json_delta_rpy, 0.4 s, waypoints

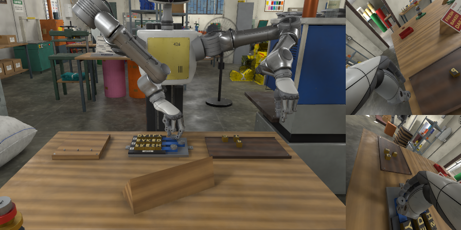R 512 -34 41, 1 1 -100, 72 69 2, 22, tips 16 33 134, 26 71 135, 7 71 135, -11 43 71. L 604 372 132, 0 -1 -100, -100 9 0, 14, tips 15 -29 134, 16 -73 136, 7 -47 80, -11 -43 71. Base. Camera 1478 -184 478, -93 14 -34, 15 99 0

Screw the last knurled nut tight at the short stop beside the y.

{"right": {"position": {"x": 0.4, "y": 1.2, "z": -0.5}, "rotation": {"roll": -0.1, "pitch": 0.1, "yaw": -24.7}, "grip": 0.03, "thumb": {"thumb_x": 1.2, "thumb_y": 16.3, "thumb_z": -5.3}, "index": {"index_x": -1.0, "index_y": -9.4, "index_z": -1.9}, "middle": {"middle_x": 0.0, "middle_y": -10.1, "middle_z": -3.2}, "ring": {"ring_x": 0.0, "ring_y": 0.5, "ring_z": -3.0}}, "left": {"position": {"x": 0.0, "y": -0.4, "z": 0.2}, "rotation": {"roll": 0.1, "pitch": 0.0, "yaw": 0.0}, "thumb": {"thumb_x": 0.2, "thumb_y": -0.3, "thumb_z": -0.1}, "index": {"index_x": -0.2, "index_y": 0.2, "index_z": 0.0}, "middle": {"middle_x": -0.1, "middle_y": 0.1, "middle_z": 0.0}, "ring": {"ring_x": 0.0, "ring_y": 0.0, "ring_z": 0.1}}, "base": {"forward": -0.3, "left": 0.1, "turn_left": 0.0}}
